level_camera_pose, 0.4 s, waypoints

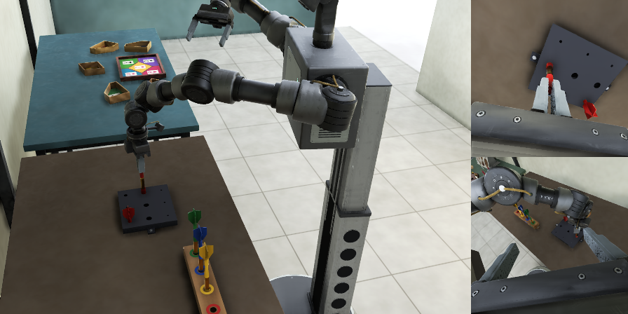R -87 542 1552, -32 61 -73, -91 1 41, 110. L -307 949 1402, 0 100 0, 44 0 -90, 7. Base. Camera 1077, 1 54 84, 100 -2 0
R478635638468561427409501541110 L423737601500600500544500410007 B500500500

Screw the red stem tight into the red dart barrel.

R478636638468561427409501541110 L423737601500600500562500421019
